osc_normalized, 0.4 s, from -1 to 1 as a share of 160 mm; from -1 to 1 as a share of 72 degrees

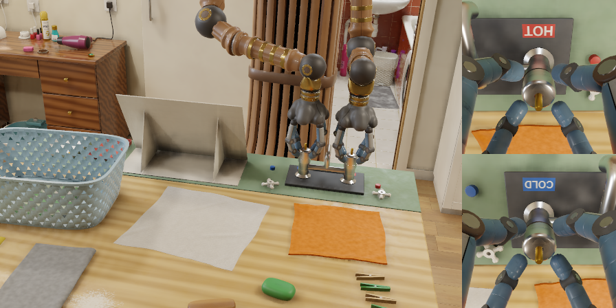R 521 191 109, 0 0 -100, 62 78 0, 48, tips 0 -34 179, 35 0 179, 0 34 179, -34 0 179. L 504 341 108, 0 0 -100, -78 63 0, 48, tips 0 33 179, 37 0 179, 0 -34 179, -36 0 178. Base. Camera 2168 461 899, -85 -27 -44, -32 95 2

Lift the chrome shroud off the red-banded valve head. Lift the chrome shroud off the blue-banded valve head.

[-0.001, 0.001, -0.011, 0.000, 0.000, 0.000, 0.66, 0.000, 0.039, 0.000, -0.035, 0.000, 0.000, 0.000, -0.036, 0.000, 0.036, 0.000, 0.000, -0.003, -0.003, -0.012, 0.000, 0.002, 0.007, 0.66, 0.000, -0.039, 0.000, -0.028, 0.000, 0.000, 0.000, 0.035, 0.000, 0.028, 0.000, 0.000, 0.000, 0.000, 0.000]
